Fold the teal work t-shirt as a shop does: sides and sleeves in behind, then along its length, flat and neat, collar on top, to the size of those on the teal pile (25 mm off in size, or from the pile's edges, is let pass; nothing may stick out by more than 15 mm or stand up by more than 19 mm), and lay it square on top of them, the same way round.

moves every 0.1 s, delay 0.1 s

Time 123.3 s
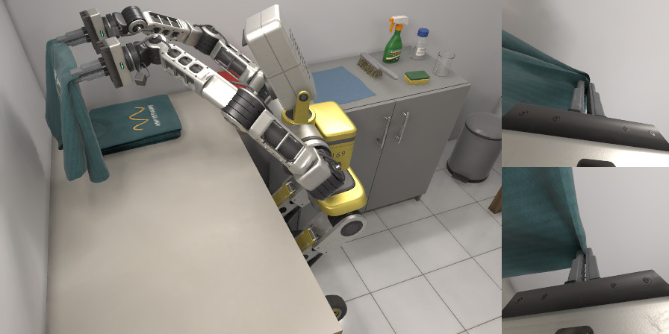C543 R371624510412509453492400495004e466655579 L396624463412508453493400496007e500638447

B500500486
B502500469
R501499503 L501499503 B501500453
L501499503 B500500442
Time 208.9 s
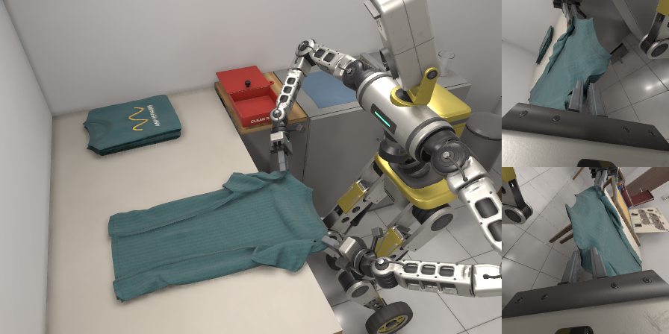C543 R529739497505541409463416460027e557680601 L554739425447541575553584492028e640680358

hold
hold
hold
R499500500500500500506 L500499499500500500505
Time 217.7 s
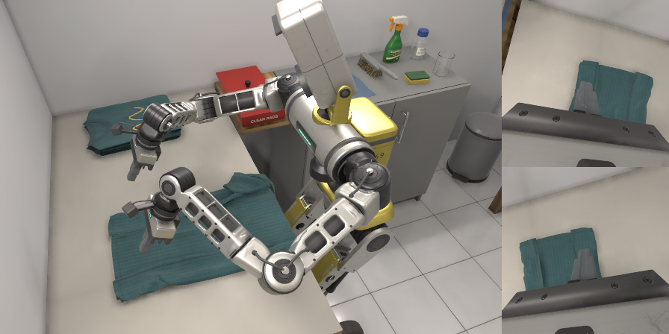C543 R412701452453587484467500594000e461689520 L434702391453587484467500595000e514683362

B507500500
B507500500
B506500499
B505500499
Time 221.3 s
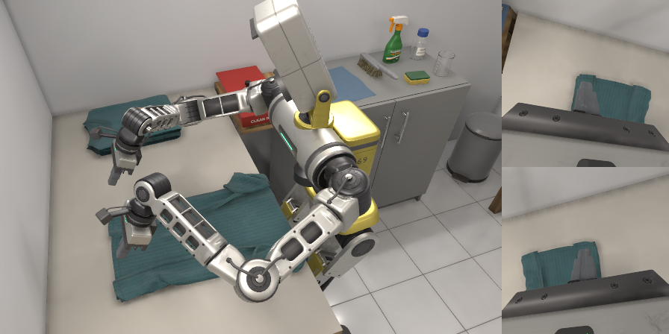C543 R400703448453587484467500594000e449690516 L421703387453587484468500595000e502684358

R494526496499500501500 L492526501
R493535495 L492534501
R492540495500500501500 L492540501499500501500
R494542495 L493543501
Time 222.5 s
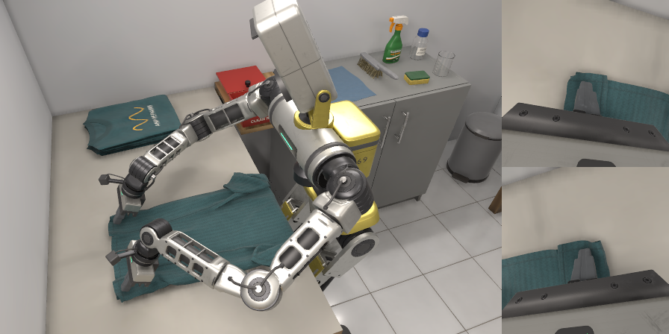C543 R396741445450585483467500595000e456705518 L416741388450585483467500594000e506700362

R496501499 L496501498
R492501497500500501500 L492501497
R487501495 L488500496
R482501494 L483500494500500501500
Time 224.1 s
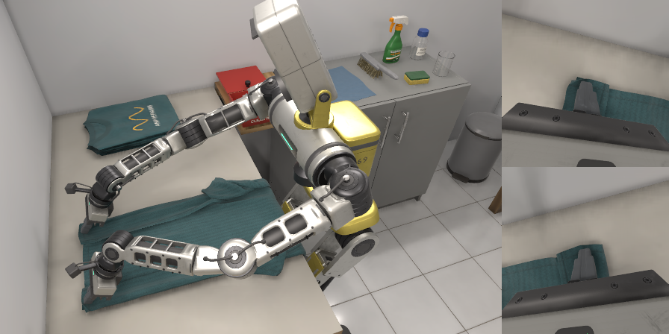C543 R373742437447583481467500594000e453696498 L393741379447583482467500594000e493693378

hold
hold
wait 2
R497501499500500501500 L498500499499500501500
R494500498500500503500 L495500498499500503500
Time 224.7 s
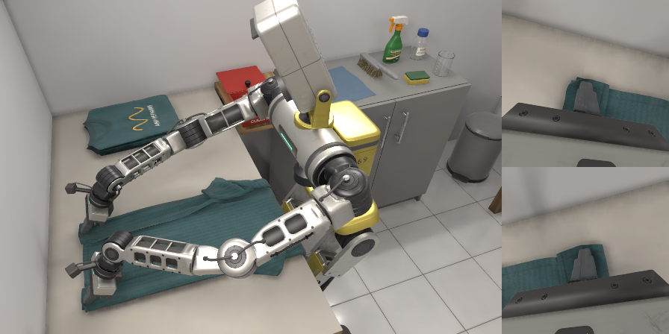C543 R372742437447583481467500595000e453696498 L392741379447583481467500594000e493693378

R491500496498500505500 L491501497498500505500
R487500494497500507500 L487501496498500507500
R484500494497500509500 L484500495497500509500
R482500493497500511500e500497494 L482500493496500510500
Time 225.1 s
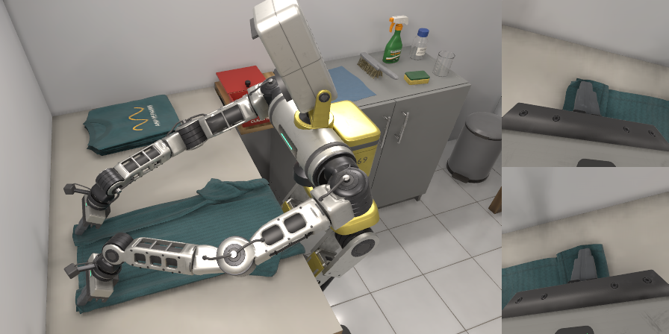C543 R367741435439576479467500595000e453696496 L387741377439576479467500594000e492693380

R483501494497500510500e501496495 L483500494496500510500
R485500495497500508500e501496494 L485500495497500509500
R490500496497500506500e500498495 L490500496498500506500
R494500498e500498497 L494500497499500503500
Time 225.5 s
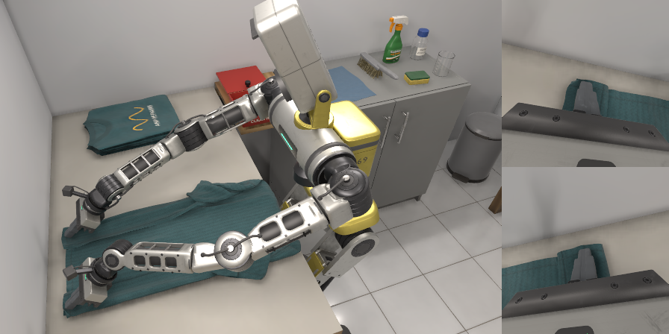C543 R361741432429567476467500595000e453695493 L381741375430567476467500594000e490693384

R497498500500500501500 L497500498e498496502
R500494500 L499498500e499496498
R503489501 L500496500e501498497
R505483502500500499500 L501495501e501499496
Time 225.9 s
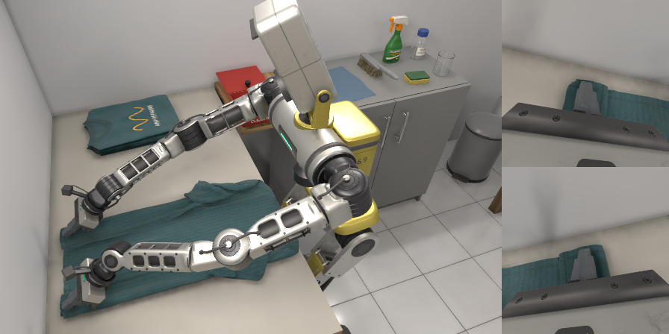C543 R361739432429566476467500595000e452694495 L380740375429566475467500594000e490692384

R508477503 L502493501
R513473504501500498510 L502490500
R521470507501500497507 L502488501500500499500
R527468508501500496509 L503487502501500499510
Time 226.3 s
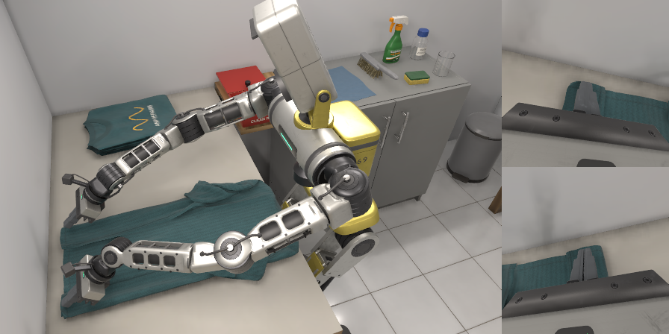C543 R367727434431568476467500594004e450692504 L381736375429566475467500594000e491691381

R533471510501500496500 L504486503501500499507
R538474509501500496506 L504485503501500498500
R542480509502500496500 L504485503501500498504
R545484508502500496505 L505486504500500498508
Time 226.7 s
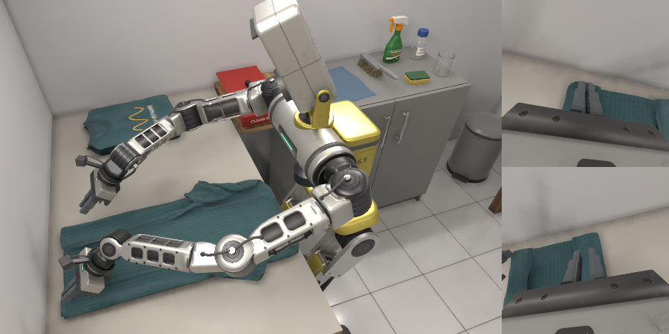C543 R383715438435572477467500594014e449690515 L383730377431568476467500594006e492689377

R546488506501500495500 L505487504500500498500
R547490504501500495506 L505486504501500498505
R548493501502500496500 L506487504501500497500
R549496498502500496505 L506487505501500497505
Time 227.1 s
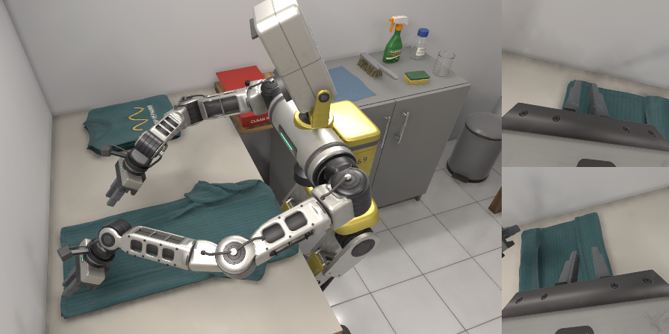C543 R404710440439576479467500594025e450690520 L385724379433571477467500594017e492686375

R548499494502500496500 L506487506501500497500
R548500490501500496505e498496489 L507488506501500497506
R547502486501500496500e495486485 L508489506502500496500
R545503482501500496504e493478481 L508490507502500496506
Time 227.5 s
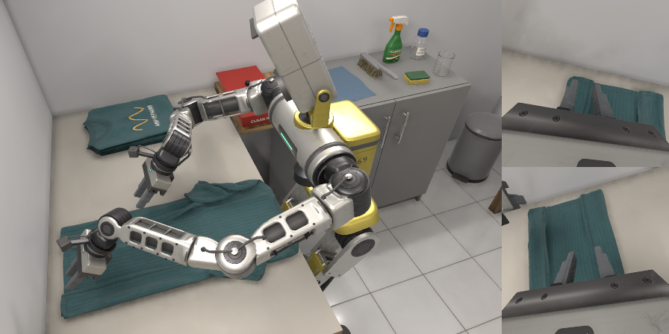C543 R425710436443580480467500594035e449688516 L388718381437575478467500594028e492684373

R542504476501500496500e495479471 L509490508501500496500
R539504472501500497503e497480466 L510491508501500495506
R534505468501500497500e500478461 L510493508502500495500
R528505467501500497500e503484462 L510496509502500495500
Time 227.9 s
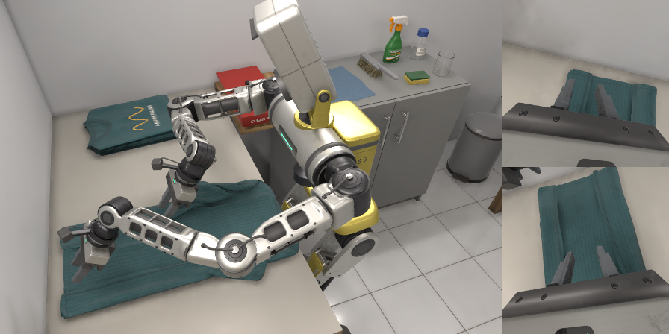C543 R442712424446582481467500595042e447678501 L393714385442579480467500594040e492681373

R522504468e506493465 L509497508502500496500
R517504471 L507499507501500497504
R512503476 L506500505501500497500
R508502481500500499503 L505501504501500497500
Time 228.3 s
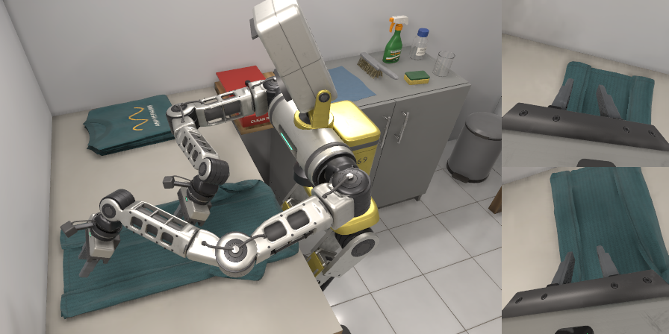C543 R450714411448583482467500595042e450677487 L396714388447583481467500594044e492681373

R505501487 L503500503
R503501492 L502500502500500499500
hold
hold
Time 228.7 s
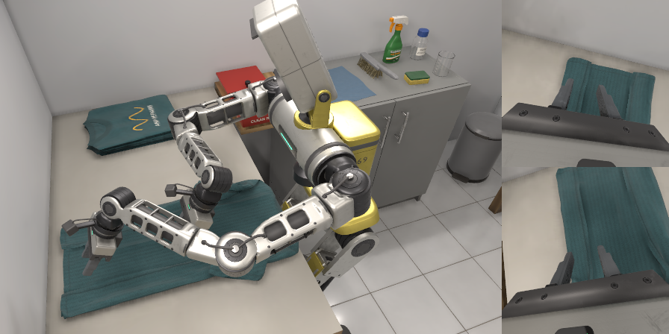C543 R451714407448584482468500595045e452677483 L397714388448584482467500594044e492681373

R500500500 L500501500
hold
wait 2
R500503500 L499503500
R500507499 L497506499
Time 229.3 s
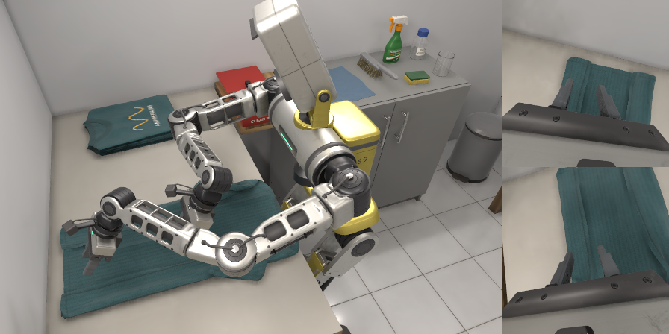C543 R451714407448584482467500595045e452677483 L397714388448584482467500594044e492681373

R501514498 L494513499
R501520497 L493519499
R501526496 L492526498
R501531497 L492531498
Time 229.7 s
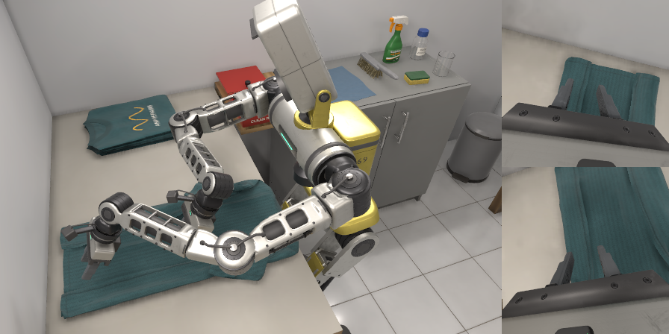C543 R452721406448584482468500595045e453681482 L395721388449584482467500594044e491684376

R501533498 L494534499
R501532499 L497533500
R501528499 L498528500
R500522500 L499523500
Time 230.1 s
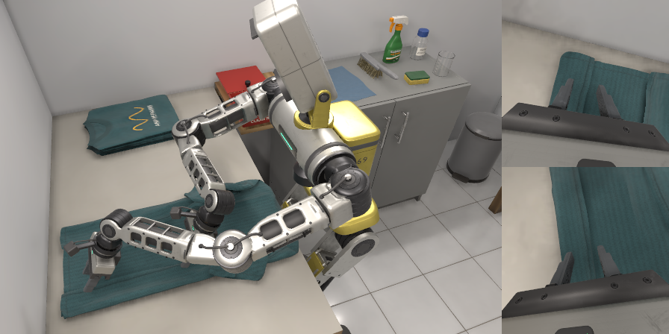C543 R452736406448584482468500595045e454688482 L392735388449584482467500594044e490689380

R500515500 L500516500
R500509500500500500488 L501510499500500500489
R501504498
R501501497500500500486 L501501497500500500490
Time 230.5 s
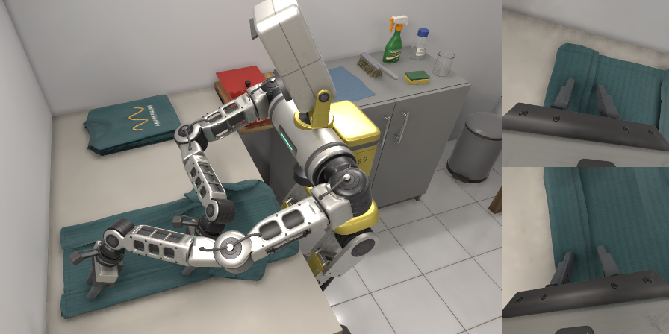C543 R452742405448584482467500595033e455690482 L392742387449584482467500594033e491691381

R501500496 L501500496
R502500495500500500490 L502500495501500500490
R502500494 L502500494
R502501495500500500494 L502501494500500500493
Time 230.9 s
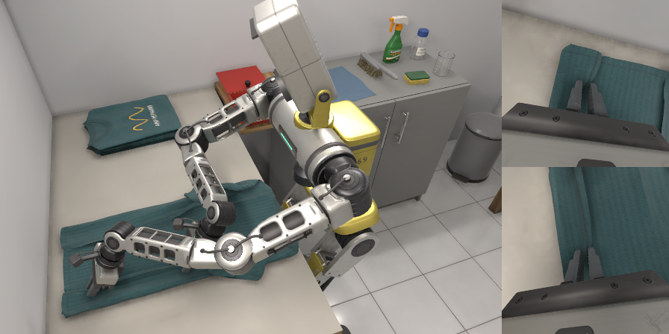C543 R453741403448584482468500595012e456690480 L393741386448584482467500594013e492691379

R502501495500499500494 L502500495500500500493
R502500495 L502500494
R501500496
L501501498
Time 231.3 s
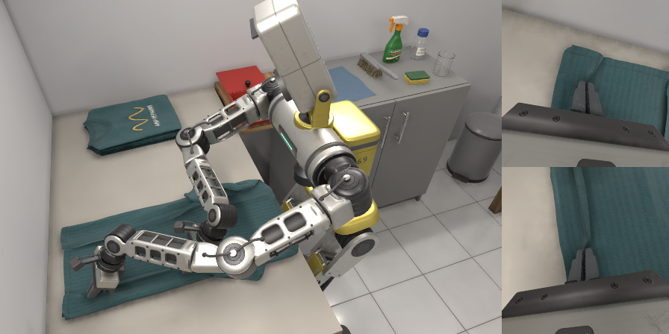C543 R454742401448584482467500594004e457690479 L394741383448584482467500594004e492691377

R501500499
hold
hold
hold
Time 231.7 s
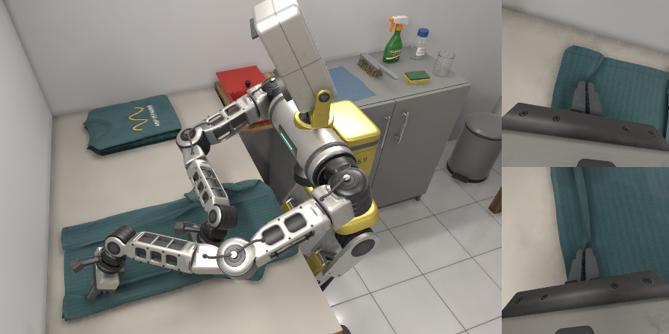C543 R454741401448584482467500594004e457690478 L394741383448584482467500594004e493691377

R499499501 L499499500
R499497502 L499497501
R498494505 L499494503
R497491508 L498492506
R495491513 L496491510
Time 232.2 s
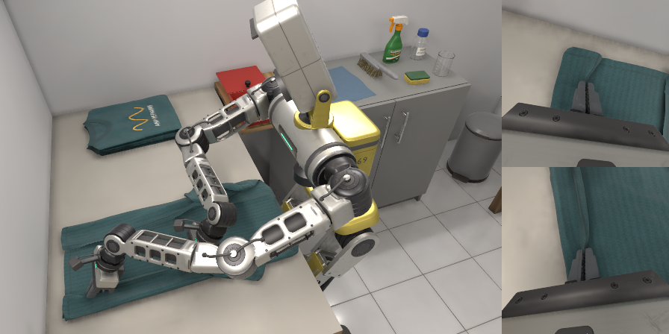C543 R453739403448584482467500594004e456689480 L393739384448584482467500594003e492690377

R494493517 L495492513
R493497519 L494495515
R493500519 L494499515
R494503516 L495503513
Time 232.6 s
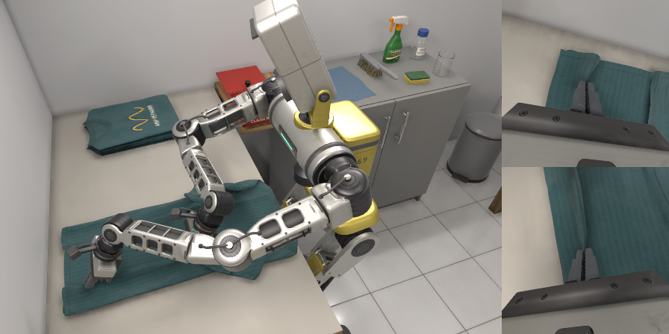C543 R450737411448584482467500594004e452688488 L391737390449584482467500594003e489688383

R495505512 L497504510
R497505508 L498504505
R498503505 L499504503
R500502502
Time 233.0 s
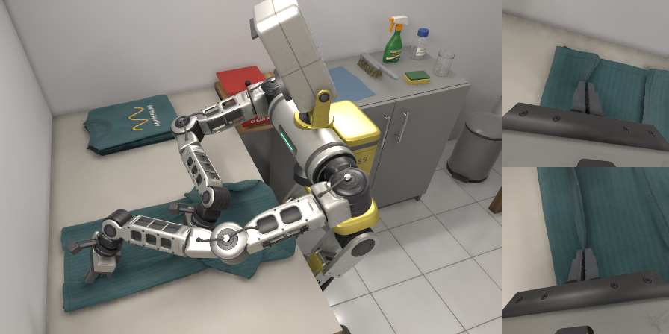C543 R449739415448584482467500594004e451689492 L390739393449584482467500594003e488689386

hold
hold
hold
R499501501 L498501505
R499502502 L496503510
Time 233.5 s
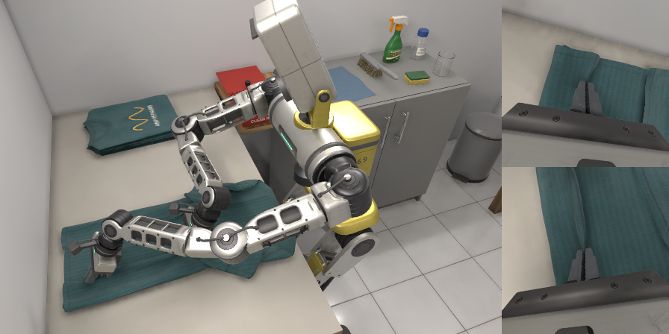C543 R449739415448584482467500594004e451689492 L390739394449584482467500594003e488689387

R499504503 L496503510
R499504503500500500516 L498503506499500500516
R499502504 L498502506
R498500507500500500531 L497500508500500500520
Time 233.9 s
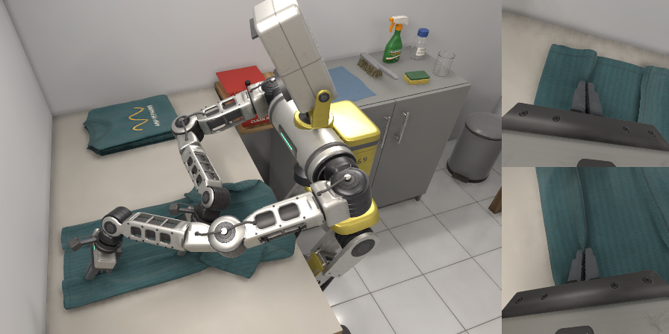C543 R448741416448584482467500594017e451690494 L389741397449584482467500594019e487688391

R497498508 L497497509
R497496507500500500505 L497496507500500500504
R498491505 L498492505
R498487504 L499487503
